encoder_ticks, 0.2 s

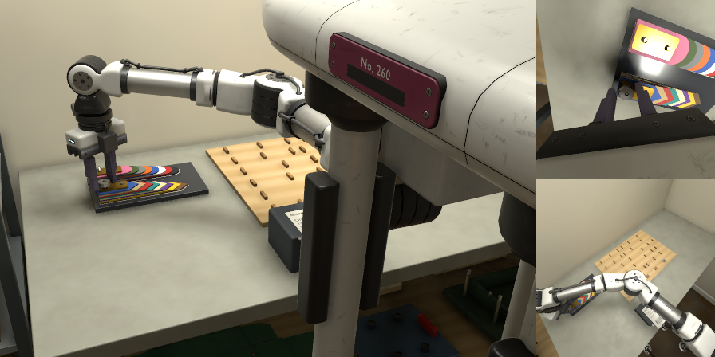R joints 3 90 -85 67 88 -95 36, 791 319 57, 0 0 -100, 47 -88 0, 34. Torso joints 616. Base. Camera -343 438 620, 82 -35 -45, -39 -92 1
2088,3076,1080,2815,3054,969,2453,34,616,0,0,2048

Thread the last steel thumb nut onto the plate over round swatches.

2096,3082,1087,2825,3058,961,2457,34,616,0,0,2048
